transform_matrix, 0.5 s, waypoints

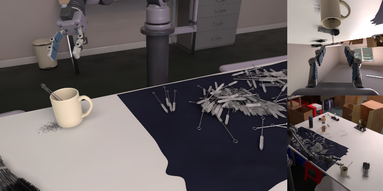R 374 -450 953, 79 -34 -50, 45 89 11, 60. Camera 1014 -448 1150, -82 29 -50, 35 94 -3
matrix: -0.410 0.449 0.794 0.374 0.310 0.887 -0.342 -0.450 -0.858 0.106 -0.503 0.953; gripper: 0.060

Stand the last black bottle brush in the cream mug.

done
